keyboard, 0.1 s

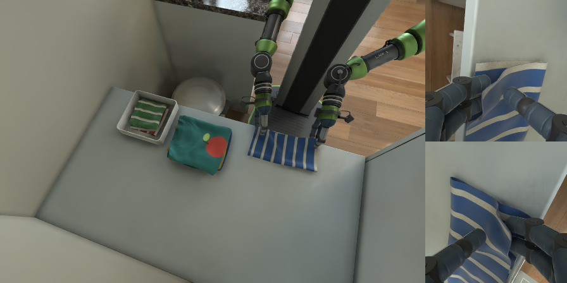R 149 796 366, 3 84 -54, -4 55 84, 20, tips 0 -19 146, 12 18 147, -12 18 147. L 346 796 310, -13 84 -53, -20 -55 -81, 13, tips 0 16 146, 12 -14 147, -12 -14 146. Base. Camera 831, -5 93 37, 100 5 0

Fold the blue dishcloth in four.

R> w1 z6 L> d1 w1 z8 thumb 0 -3 0 index 0 3 0 middle 0 3 0
